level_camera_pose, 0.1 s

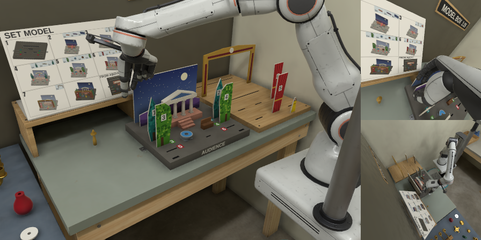R -178 412 981, -20 97 15, 16 -12 98, 38, tips 21 37 177, 33 96 178, 9 96 178, -14 57 94, -30 55 85. Base. Camera 1436, 0 48 88, 100 -1 0
R455603495480597515516488598038t500500500i500500500m500500500r500500500l500500500 B500500500

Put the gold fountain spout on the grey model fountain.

R441605490474595518528490595038
